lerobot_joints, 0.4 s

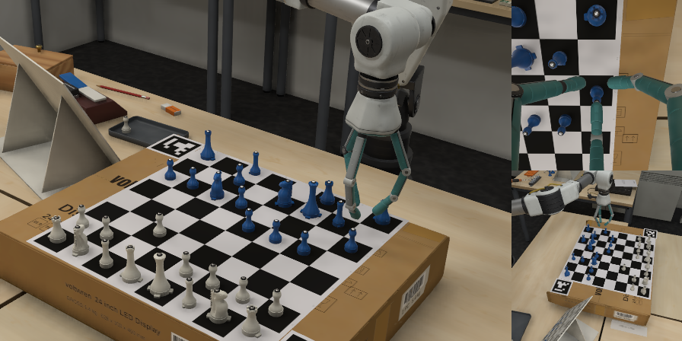R joints 111 0 -100 71 106 -85 20, 655 125 171, 0 0 -100, 66 75 0, 30, tips 0 -22 199, 18 11 199, -18 10 199. Torso joints 253. Base. Camera 1760 398 815, -82 -35 -46, -41 91 4
{"j1.pos": 110.9, "j2.pos": 0.1, "j3.pos": -100.1, "j4.pos": 71.1, "j5.pos": 106.1, "j6.pos": -85.2, "j7.pos": 20.2, "grip.pos": 17, "thumb_x.pos": 0.0, "thumb_y.pos": -21.8, "thumb_z.pos": 199.2, "index_x.pos": 18.5, "index_y.pos": 11.0, "index_z.pos": 199.4, "middle_x.pos": -18.2, "middle_y.pos": 10.4, "middle_z.pos": 199.3, "t1.pos": 253.3, "forward.pos": 0.0, "left.pos": 0.0, "turn_left.pos": 0.0}

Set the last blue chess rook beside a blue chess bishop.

{"j1.pos": 114.0, "j2.pos": 3.6, "j3.pos": -99.8, "j4.pos": 87.5, "j5.pos": 107.3, "j6.pos": -82.4, "j7.pos": 32.3, "grip.pos": 17, "thumb_x.pos": 0.0, "thumb_y.pos": -21.8, "thumb_z.pos": 199.1, "index_x.pos": 18.5, "index_y.pos": 11.1, "index_z.pos": 199.3, "middle_x.pos": -18.1, "middle_y.pos": 10.5, "middle_z.pos": 199.3, "t1.pos": 252.4, "forward.pos": 0.0, "left.pos": 0.0, "turn_left.pos": 0.0}
